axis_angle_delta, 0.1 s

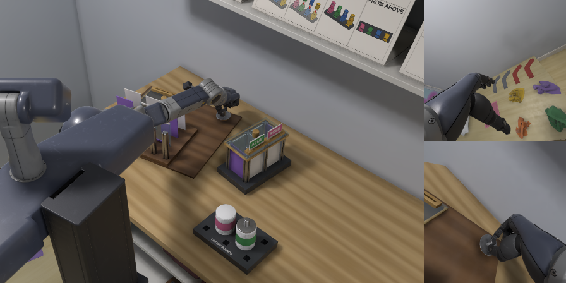R 113 -904 50, 2 -17 -99, 8 -98 17, 4, tips 15 32 124, 16 57 125, 6 44 69, -10 40 61, -21 40 55. L 544 -43 338, 0 0 -100, -100 0 0, 96, tips 15 12 123, 21 -106 124, 4 -106 125, -13 -107 122, -28 -104 102. Base. Camera -668 465 1292, 39 -64 -66, -85 -53 1

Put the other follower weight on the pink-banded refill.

right position: -0.7 3.7 2.1; rotation: 0.02 0.02 -1.00 3.9; gripper: 0.0; thumb: 0.1 1.3 -0.5; index: 0.2 -1.3 -0.5; middle: 0.0 0.0 -0.2; ring: 0.0 0.0 -0.2; little: 0.0 0.0 -0.2
left position: 0.0 0.0 0.0; rotation: -0.83 0.56 0.01 0.1
base: 0.0 0.0 0.0
